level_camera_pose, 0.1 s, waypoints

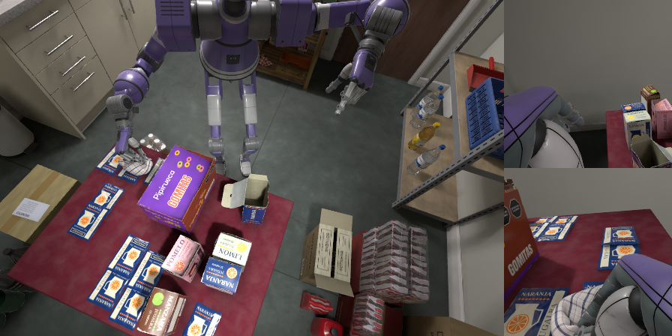R -374 855 507, 56 77 -30, -47 0 -88, 0, tips 15 36 126, 17 50 125, 6 45 63, -11 43 55. L 258 485 503, -44 87 -20, 3 24 97, 72, tips 15 12 123, 15 -105 124, 7 -44 74, -10 -40 66. Base. Camera 877, 6 87 50, 100 -7 0
R407714377556577470453500412000t500500500i500500500m500500500r500500500 L565621376456587480503524597072t500500500i500500500m500500500r500500500 B500500500

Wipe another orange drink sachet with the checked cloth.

R409706379557577470453500412000t502521492i504481492 L565622376456587480503524597072i500500501
